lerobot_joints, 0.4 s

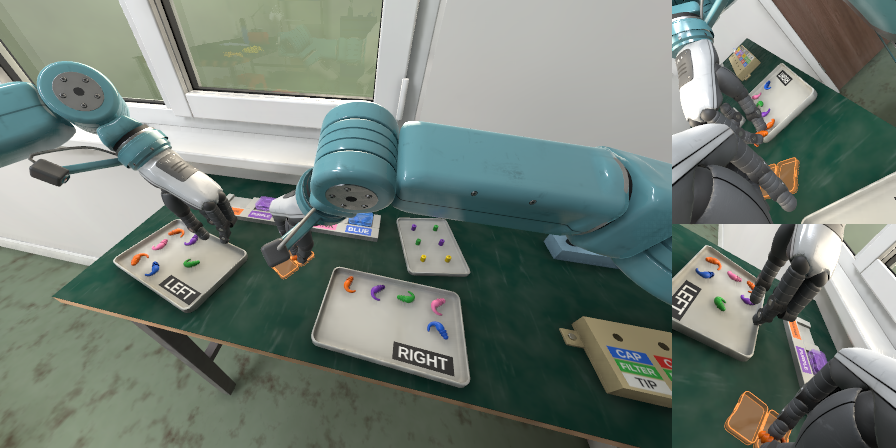R joints 120 4 -83 101 70 -71 49, 511 135 68, 0 -1 -100, 61 79 -1, 0, tips 16 37 124, 16 57 125, 7 44 66. L joints 132 73 -97 108 128 -76 -57, 508 281 77, 1 -1 -100, 0 100 -1, 12, tips 15 -26 125, 15 -63 126, 7 -44 74. Torso joints 47. Base. Camera 284 20 357, 72 17 -68, 23 -97 0
{"right_j1.pos": 119.6, "right_j2.pos": 4.0, "right_j3.pos": -82.8, "right_j4.pos": 101.2, "right_j5.pos": 69.6, "right_j6.pos": -71.1, "right_j7.pos": 48.6, "right_grip.pos": 0, "right_thumb_x.pos": 15.6, "right_thumb_y.pos": 37.1, "right_thumb_z.pos": 123.9, "right_index_x.pos": 16.2, "right_index_y.pos": 57.1, "right_index_z.pos": 125.4, "right_middle_x.pos": 6.6, "right_middle_y.pos": 43.7, "right_middle_z.pos": 66.2, "left_j1.pos": 131.7, "left_j2.pos": 73.2, "left_j3.pos": -96.8, "left_j4.pos": 107.8, "left_j5.pos": 128.4, "left_j6.pos": -75.8, "left_j7.pos": -56.9, "left_grip.pos": 13, "left_thumb_x.pos": 15.2, "left_thumb_y.pos": -26.1, "left_thumb_z.pos": 124.8, "left_index_x.pos": 15.2, "left_index_y.pos": -63.2, "left_index_z.pos": 126.0, "left_middle_x.pos": 6.7, "left_middle_y.pos": -43.6, "left_middle_z.pos": 74.5, "t1.pos": 47.1, "forward.pos": 0.0, "left.pos": 0.0, "turn_left.pos": 0.0}

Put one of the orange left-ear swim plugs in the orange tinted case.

{"right_j1.pos": 118.6, "right_j2.pos": -1.3, "right_j3.pos": -84.3, "right_j4.pos": 95.9, "right_j5.pos": 67.5, "right_j6.pos": -69.7, "right_j7.pos": 49.0, "right_grip.pos": 0, "right_thumb_x.pos": 16.2, "right_thumb_y.pos": 42.1, "right_thumb_z.pos": 122.4, "right_index_x.pos": 16.8, "right_index_y.pos": 52.7, "right_index_z.pos": 123.9, "right_middle_x.pos": 6.5, "right_middle_y.pos": 43.7, "right_middle_z.pos": 66.0, "left_j1.pos": 131.8, "left_j2.pos": 89.3, "left_j3.pos": -94.3, "left_j4.pos": 103.8, "left_j5.pos": 124.2, "left_j6.pos": -81.3, "left_j7.pos": -56.1, "left_grip.pos": 5, "left_thumb_x.pos": 15.3, "left_thumb_y.pos": -31.1, "left_thumb_z.pos": 124.6, "left_index_x.pos": 16.0, "left_index_y.pos": -57.8, "left_index_z.pos": 124.5, "left_middle_x.pos": 5.7, "left_middle_y.pos": -43.7, "left_middle_z.pos": 73.2, "t1.pos": 47.5, "forward.pos": -0.1, "left.pos": 0.0, "turn_left.pos": 0.0}
